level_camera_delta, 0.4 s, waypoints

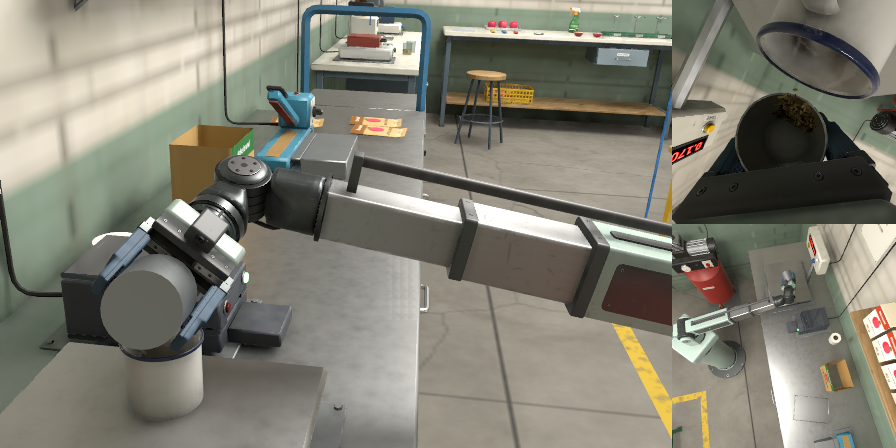R -174 317 585, -32 26 -91, 80 59 -10, 82. Camera 528, 1 36 93, 100 -3 0

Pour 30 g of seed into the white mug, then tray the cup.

R501504497511500501491
